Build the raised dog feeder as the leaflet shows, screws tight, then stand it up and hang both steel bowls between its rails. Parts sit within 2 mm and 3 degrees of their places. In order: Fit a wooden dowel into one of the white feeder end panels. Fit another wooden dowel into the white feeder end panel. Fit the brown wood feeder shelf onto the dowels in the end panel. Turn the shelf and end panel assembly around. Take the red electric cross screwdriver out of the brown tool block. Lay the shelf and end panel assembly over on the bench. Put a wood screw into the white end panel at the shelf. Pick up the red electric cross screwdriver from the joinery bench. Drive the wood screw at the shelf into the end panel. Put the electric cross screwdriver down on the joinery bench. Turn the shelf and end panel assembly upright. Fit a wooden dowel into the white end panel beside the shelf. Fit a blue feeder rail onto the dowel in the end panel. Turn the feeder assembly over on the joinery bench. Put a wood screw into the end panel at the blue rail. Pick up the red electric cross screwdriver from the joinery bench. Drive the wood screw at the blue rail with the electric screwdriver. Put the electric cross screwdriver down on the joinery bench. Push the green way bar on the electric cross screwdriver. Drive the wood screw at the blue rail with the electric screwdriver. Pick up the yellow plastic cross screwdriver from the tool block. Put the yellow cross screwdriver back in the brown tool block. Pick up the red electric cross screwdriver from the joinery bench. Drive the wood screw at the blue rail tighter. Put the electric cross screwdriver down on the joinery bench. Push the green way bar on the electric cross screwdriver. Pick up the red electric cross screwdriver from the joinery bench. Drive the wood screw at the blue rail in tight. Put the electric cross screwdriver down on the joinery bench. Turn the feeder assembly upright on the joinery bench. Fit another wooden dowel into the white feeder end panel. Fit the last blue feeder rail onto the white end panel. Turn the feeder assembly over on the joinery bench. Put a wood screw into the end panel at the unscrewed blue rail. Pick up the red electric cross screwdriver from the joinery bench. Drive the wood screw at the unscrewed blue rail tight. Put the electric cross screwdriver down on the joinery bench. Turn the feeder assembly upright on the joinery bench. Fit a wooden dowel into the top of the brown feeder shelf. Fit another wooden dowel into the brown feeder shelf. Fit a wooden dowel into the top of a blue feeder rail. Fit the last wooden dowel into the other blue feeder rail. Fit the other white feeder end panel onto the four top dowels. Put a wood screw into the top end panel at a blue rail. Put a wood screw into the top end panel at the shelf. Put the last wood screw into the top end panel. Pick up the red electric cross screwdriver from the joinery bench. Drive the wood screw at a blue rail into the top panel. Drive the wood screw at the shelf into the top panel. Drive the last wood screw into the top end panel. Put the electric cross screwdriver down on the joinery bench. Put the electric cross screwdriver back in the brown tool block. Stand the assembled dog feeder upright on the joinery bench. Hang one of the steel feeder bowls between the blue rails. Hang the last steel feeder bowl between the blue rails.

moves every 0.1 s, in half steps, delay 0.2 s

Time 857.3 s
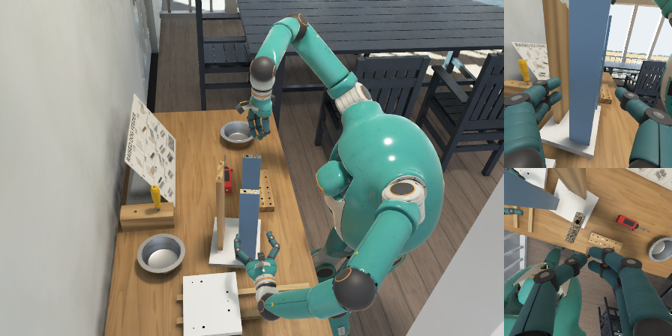C543 R511713521500600500453500588001t500490646i512509647m488507646e538656591 L509769460481498598598496519080t500549645i512452647m488453646e562711383

R481496400500518500500
R483498399498518501500
R481498397498518501500
R481500400498518501500
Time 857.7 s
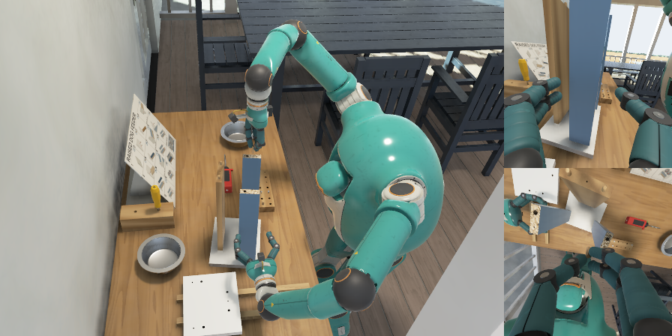C543 R508709501501600501466499594001t500490646i512509647m488507646e535654571 L509769460481498598598496519080t500549645i512452647m488453646e562711383

R483504403498518501500
R486514421500514503500
R489524444501510502500
R494528472e502514469
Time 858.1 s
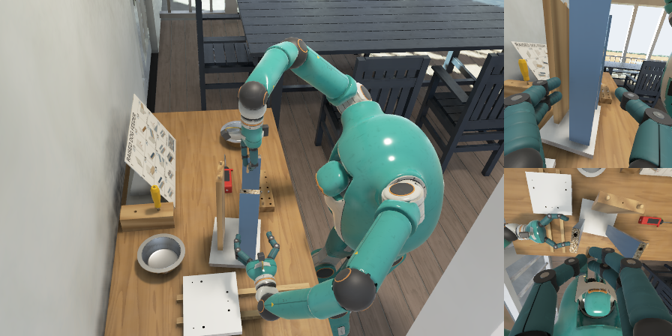C543 R504709479501600500479500598001t500490646i512509647m488507646e534658548 L509769460481498598598496519080t500549645i512452647m488453646e562711383

R497528490498502501500e500504497
R500516500
R498508501
R500500500
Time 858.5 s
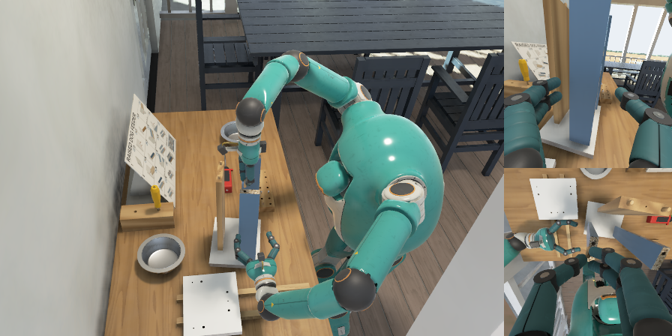C543 R503715471500600500483499599001t500490646i512509647m488507646e534662539 L509769460481498598598496519080t500549645i512452647m488453646e562711383

hold
hold
hold
hold
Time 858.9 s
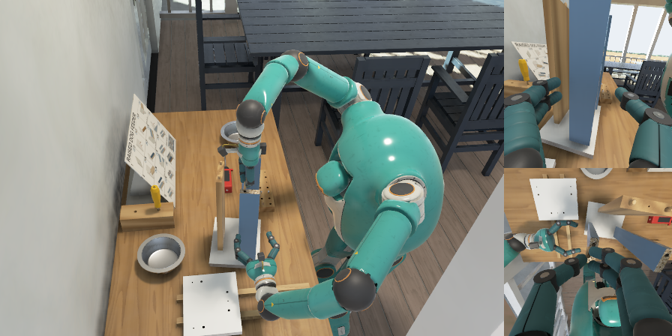C543 R503716471500600500483500599001t500490646i512509647m488507646e534662540 L509769460481498598598496519080t500549645i512452647m488453646e562711383

R500504503499500498500
R498510507
R498516511496500498500
R498518514496500498500
R498516511496500498500
